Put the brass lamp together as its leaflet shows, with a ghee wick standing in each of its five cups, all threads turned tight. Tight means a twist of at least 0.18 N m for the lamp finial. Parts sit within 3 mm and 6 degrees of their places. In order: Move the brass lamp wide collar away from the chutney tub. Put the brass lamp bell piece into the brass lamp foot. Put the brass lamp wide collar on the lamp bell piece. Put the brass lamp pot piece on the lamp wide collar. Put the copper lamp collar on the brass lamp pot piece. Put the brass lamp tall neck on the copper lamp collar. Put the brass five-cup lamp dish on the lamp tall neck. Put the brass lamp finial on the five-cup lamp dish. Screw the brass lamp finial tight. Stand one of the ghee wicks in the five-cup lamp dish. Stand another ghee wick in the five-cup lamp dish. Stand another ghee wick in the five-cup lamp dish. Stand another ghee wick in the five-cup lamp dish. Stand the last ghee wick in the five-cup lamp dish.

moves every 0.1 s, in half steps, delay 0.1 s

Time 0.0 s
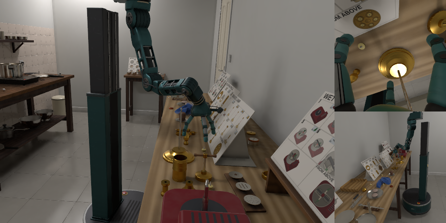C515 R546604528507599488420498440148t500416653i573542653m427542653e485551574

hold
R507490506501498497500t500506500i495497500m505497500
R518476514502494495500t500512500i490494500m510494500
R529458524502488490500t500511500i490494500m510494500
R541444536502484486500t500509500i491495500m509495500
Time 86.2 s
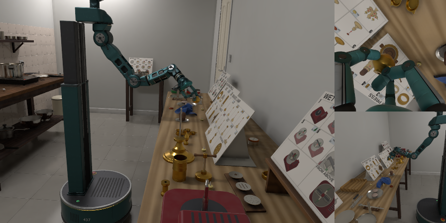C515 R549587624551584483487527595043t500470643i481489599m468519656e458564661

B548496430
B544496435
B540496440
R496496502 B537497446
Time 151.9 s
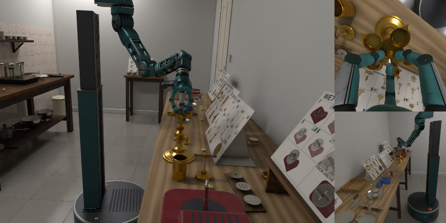C515 R521575529501600499504501600024t500479651i516509650m482510651e478536593

R503446505i501501501m499501501
R507442514497496499500t500499501i503502502m498501501
R519458544490488494500t500498501m498501501
R526482578485482487500t500498501i503502501m498501501
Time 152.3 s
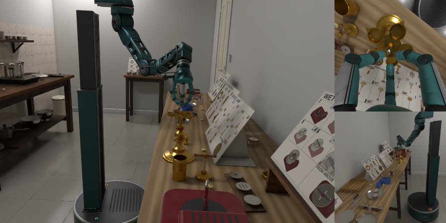C515 R522563532502600497502503600026t500478651i518510651m481511651e479536595

R522500598484478485500t500498501i502501501
R512510605485480487500
R502524601489484490500
R497540592493486494500
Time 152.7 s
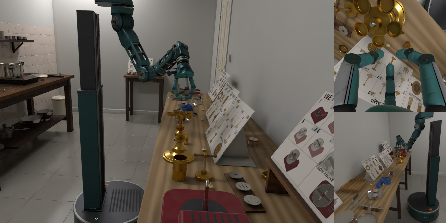C515 R527564553513598486488516598030t500476652i520512652m480512652e471549612

R505562571502492504500
R516580552510500513500
R525590534514506515500
R528594522514508515500
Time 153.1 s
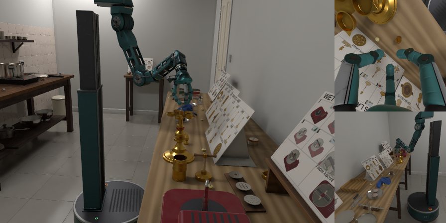C515 R528578567510599489484513598031t500476653i520512652m480512652e469552619

R525592515512508512500
R516582510511508508500
R505564506509508505500
R501544502505508502500
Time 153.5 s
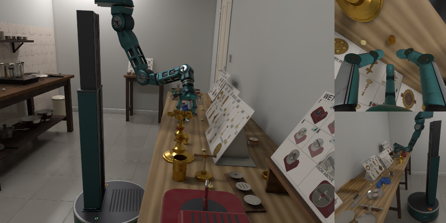C515 R533598570500600498489502599031t500476653i520512652m480512652e472550619

R498522501
hold
R500500500
hold
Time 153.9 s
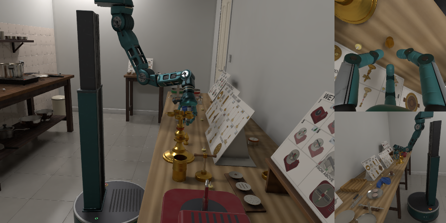C515 R533602571500600499492501600031t500476653i520512652m480512652e473550618

R500504500t500497500i503502500m497502500
R500522500502500499500t500494500i505503500m494503500
R502544499i505503500
R502562499
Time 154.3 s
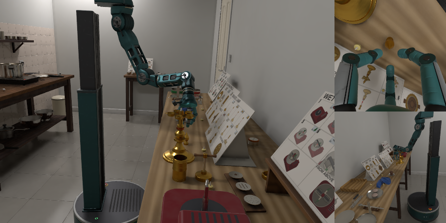C515 R533607570500600500492500600040t500471653i524514652m476514652e473550618

R502570499
R500562500
R500544500
R500532500
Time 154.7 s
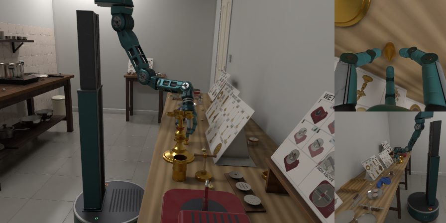C515 R533620570500600500492500600043t500470653i526515652m474515652e474549617

R500524500
R500514500
hold
hold
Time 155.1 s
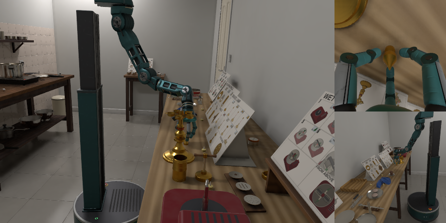C515 R533623570500600500492500600043t500470653i526515652m474515652e475549617

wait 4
R501500497
hold
hold
hold
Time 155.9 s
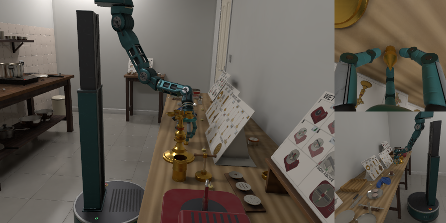C515 R533623570500600500492500600043t500470653i526515652m474515652e475549617

Rt500506500i495497500m504497500
Rt500511500i490494500m509495500
Rt500512500i490494500m510494500
Rt500504498i495497498m504497498
Rt500511495i486492492m513492493
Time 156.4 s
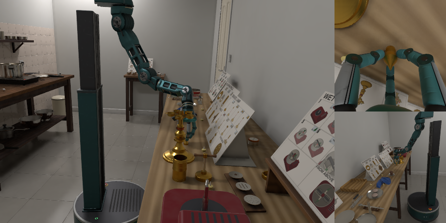C515 R533623570500600500492500600026t500479653i519511653m481511653e475549617

Rt500518490i477487485m522488486
R500488500t500521489i474485483m524486485
R500468500t500517492i478487487m520488489
R500450500
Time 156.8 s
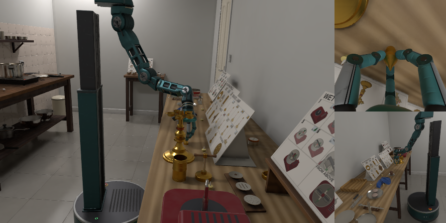C515 R533622570500600500492500600023t500481651i518510651m483510651e474549617

R500436500
R500428500501498502500t500519490i475485484m523487486
R500420500503496505500t500522488i472484481m526485483
R502410495507494510500t500524486i470482478m528484480
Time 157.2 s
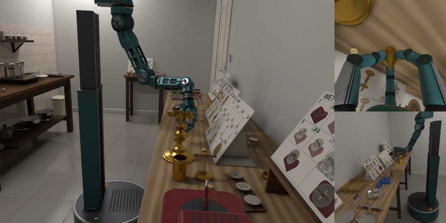C515 R533608570499600500491500600023t500481651i518510651m483510651e473550618

R503400488510490513500
R503394479513488514500i470482479
R503396470514488511500
R502400462513488505500
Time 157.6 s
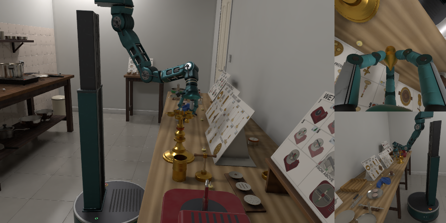C515 R533586567490599507484491598022t500481651i517510651m483510651e481543610

R497402453513486498500
R492406446508484494500
R486412438503482492500
R477426429496482491500
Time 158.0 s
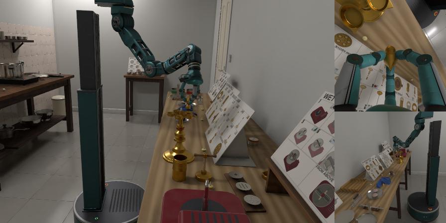C515 R532565556491599514473484595022t500481651i517510651m483510651e485534599

R469440422489482490500
R465454417487486491500
R465464417487492491500
R471476430489498492500
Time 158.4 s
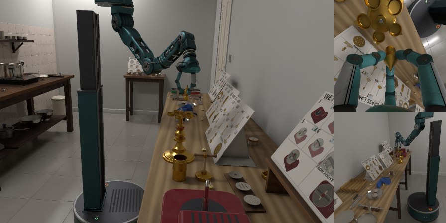C515 R526553539497600505461494592022t500481651i517510651m483510651e481530590

R480484448493502494500
R487492468496502497500
R495496489
hold
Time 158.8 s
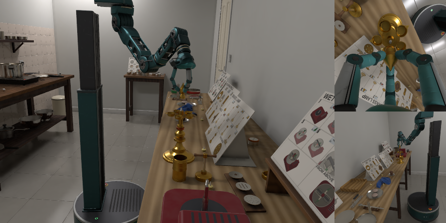C515 R522550528500600501461499592022t500481651i517510651m483510651e479529586

hold
hold
hold
R500520500498502501500
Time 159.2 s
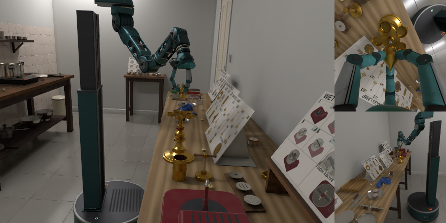C515 R522550529500600501461499592022t500481651i517510651m483510651e479529586

R498540501
R498544501498500501500
R498534501
R498524501
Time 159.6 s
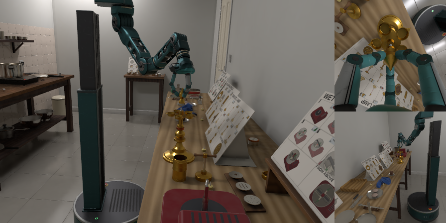C515 R521558529500600500462500592022t500481651i517510651m483510651e477533589

R500518500t500523487i470482478
R500516500
R498514501
Ri470481479
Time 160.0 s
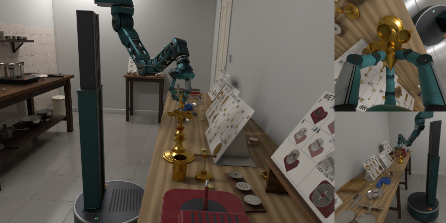C515 R521562529500600500462500592022t500481651i517510651m483510651e476534590

R500500500i470481479
Ri470481478
Ri470481478
Rt500521489i473483482m526486484
R498500501t500517492i478485486m521489488
R498502501t500514494i481487489m518491491
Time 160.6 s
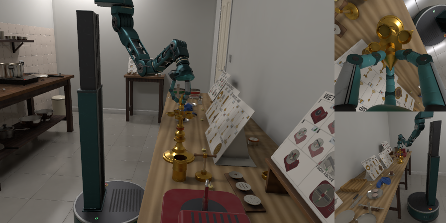C515 R521563529500600500462500592023t500481651i517510652m483510651e476535590

R498504501t500512495i484489491m515492493
R499504503500502500500t500511495i486490492m513493494
R498502501500506500500t500509496i488491494m511495495
R498502501500516500500t500508497i490492495m509496496
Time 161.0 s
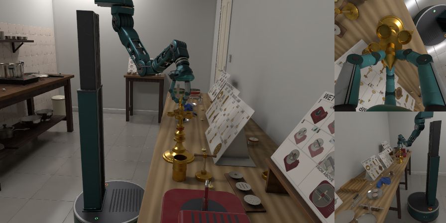C515 R521564529500600499463501593024t500480652i518510652m483510651e476535590

R499502503500550500500t500507497i491492495m508496496
R499502503500584500500i491493495m508496496
R499502503500600500500t500506497i492493496m507497497
R499502503501604502500i493493496m507497497
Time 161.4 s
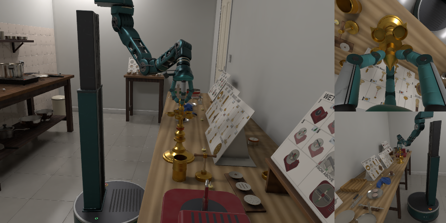C515 R521564529501600499517501599024t500480652i518510652m482510651e481531590

R501502502501604502500t500507497i492493496
R501502502501602502500t500508497i491492495m509495496
R501502502500602500500t500509496i490491494m510495495
R501502502500594500500i489491494m510495495
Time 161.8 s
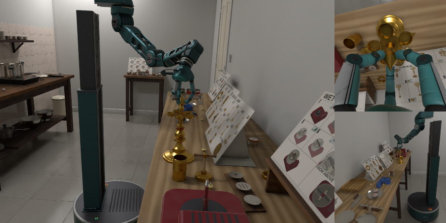C515 R521564529500600500581500558024t500480652i518510652m482510651e489517585

R498500501501558502500i489491494m510495495
R498500501501522502500t500510496i489491494m511494495
Ri488490493m512494495
Ri488490493m512493495
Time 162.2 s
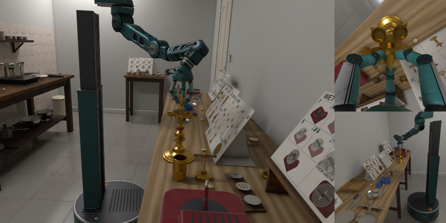C515 R521564529499600500594501534024t500480651i518510652m482510651e491509582

R499502503500498500500t500508497i491492495m509495496
R499500503500492500500t500503499i497497499m503498499
R501500502500480500500t500499500i501500500m499500500
R501500502500446500500t500499500i501501500
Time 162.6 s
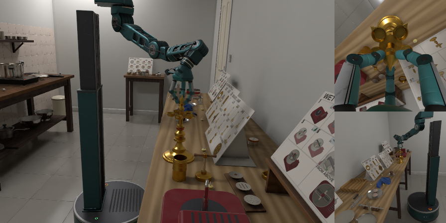C515 R521564529499600500591501541026t500479652i518511652m481511652e491511582

R501500502500410500500t500498500i501501500m498501500
R498500501500392500500t500498500i502501500m498501500
R498500501500390500500t500498500i503501500m497501500
R500500500499390498500t500498499m499501500
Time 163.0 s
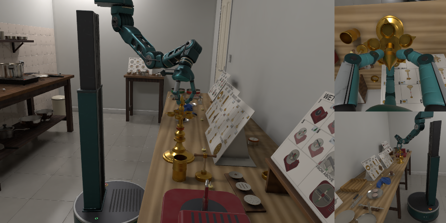C515 R521564529499600500540500592031t500476652i520512652m479512652e484527589

R500500500499390498500i502501500
R497500499499390498500t500499500
R497500499499398498500i501501500m499501500
R499500498497438499500t500499501
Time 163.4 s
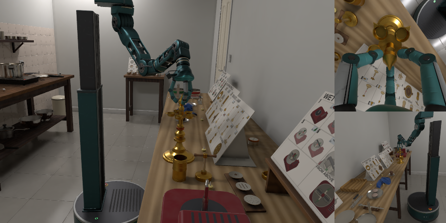C515 R521564529500600500469500595034t500475652i522513652m479512652e477534591

Rt500499500i501501500
R500500500500498500500t500499500m499501500
Rt500499500
Rt500502501i498499501m501499501
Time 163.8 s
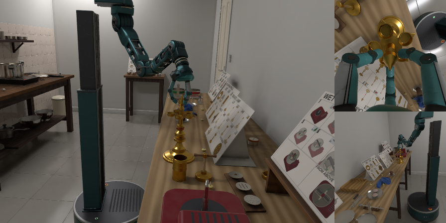C515 R521564529500600499452501588037t500473652i523513652m477513652e475536590

R498500501502502499500t500504501i496498501m503498501
R498500501502506499500t500505500i496498500
R500500500500508500500t500502500i498499500m502499500
R501500502501514502500t500506498i493496497m507496497
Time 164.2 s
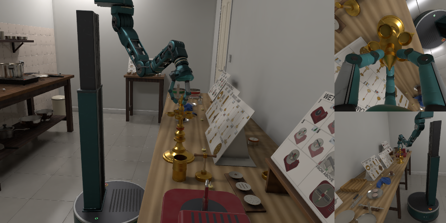C515 R521564529501600499455501590029t500477653i520511653m480512653e475535590

R501502502501550502500t500511496i487493494m512493494
R501502502500588500500i487492494m513493494
R501500502500606500500t500510496i489494495m511494495
R500500500500610500500t500509496i490494496m510494496
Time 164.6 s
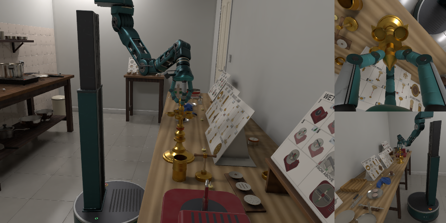C515 R521564529500600500510500600024t500479652i517510652m482510651e480531591

R500500500501610502500i491495496m509495496
R500500500501608502500t500508496i492495496m508495496
R500500500501604502500t500507497
R500500500500598500500i493496496
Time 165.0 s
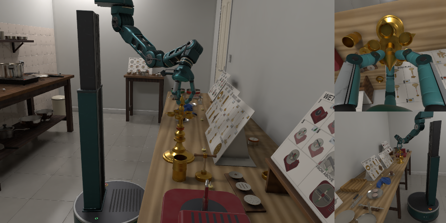C515 R521564529500600500579500561025t500479652i517510652m482510652e489518585

R500500500498566501500t500509497i491495496m509495496
R498498501501526502500t500509496i490494495m510494495
Rt500510496i489493495
R498500501500500500500i490494495
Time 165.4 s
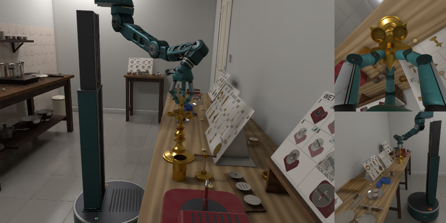C515 R521564529499600500594501535024t500479652i517510652m482510651e491509581

Rt500509496
Rt500508497i492495496m508495496
R500500500500494500500t500503499i496498499m504498499
R498498501500486500500t500499500i501500500m499500500
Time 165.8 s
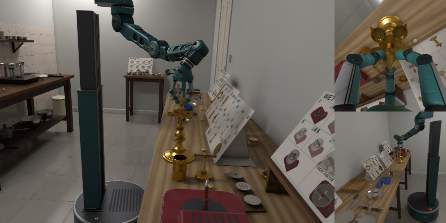C515 R521564529499600500593501536025t500479652i517510652m482510652e491510582

R500500500500454500500t500499500
R500500500500416500500t500498500i502501500m499501500
R498500501500396500500t500498500i502501500m498501500
R498500501500392500500t500497500i503502500m497502500
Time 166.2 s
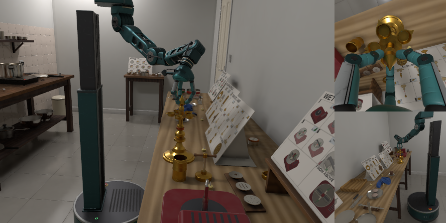C515 R521564529499600500561500579029t500476652i520511652m480511652e487523587

R498500501500390500500m498501500
R498500501499390498500t500498500i502501500m498501500
R498500501499392498500t500498500i502501500
R497500499500394500500m498501500
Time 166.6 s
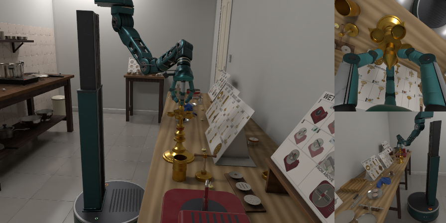C515 R521564529500600500483500599035t500474653i522513652m478513652e478534591

R499500498500428500500
R500500500499472498500
R500502500
hold
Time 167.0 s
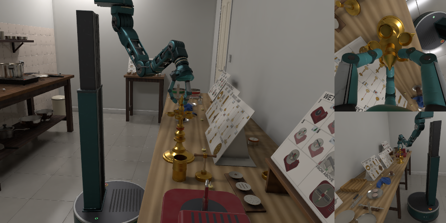C515 R521564529500600499452501588038t500473653i523513652m476514652e474536590

Rt500502500i499500501
R499500503500502500500t500505500i496498501m503498501
R498500501500506500500t500505500i496498500
R500500500500508500500t500505500i495497500m504498501
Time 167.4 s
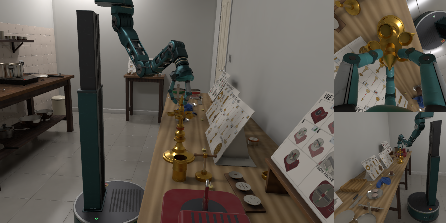C515 R521564529500600499454501589032t500477653i521512653m478513653e475536590

R500500500500510500500t500501499i497498499m502499499
R501500502501542502500t500506498i492496497m507496497
R501500502503582501500i493496496m507496496
R501500502500604500500t500508497i491495496m508495496
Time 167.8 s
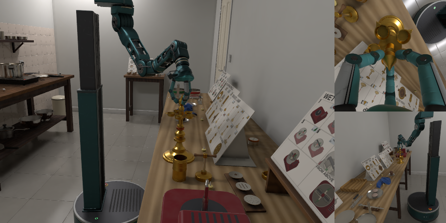C515 R521564529500600500485500599026t500478652i517510652m481511652e478534591

R501500502498610501500t500510496i489493494m511494495
R503500501498610501500
R502500499500608500500m510494495
R500498500501606502500
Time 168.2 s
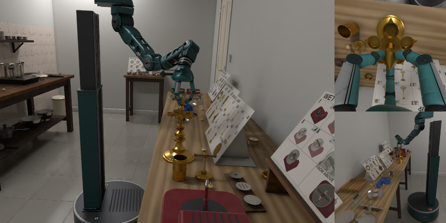C515 R521564529500600499563500578024t500479652i517510652m482511651e486523587

R502498499501602502500t500509496
R500498500501574502500
R500498500500534500500
hold
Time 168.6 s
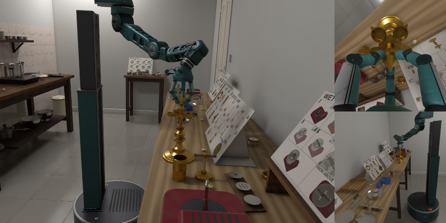C515 R521564529499600500594501535024t500479652i517510652m482511651e491510582

hold
R500498500500498500500
R500498500500494500500t500504498i495497498m505497498
R500498500500482500500t500499500i500500501m500500501
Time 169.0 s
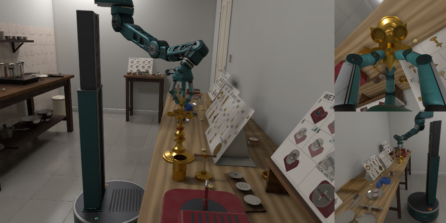C515 R521564529499600500593501537025t500479652i517510652m482511651e491510582

R500498500500446500500i501500500m499501500
R500500500500410500500t500499500i501501500m498501500
R498502501500394500500t500498500i501501499m498501499
R498502501500390500500t500497500i502501499m497502500
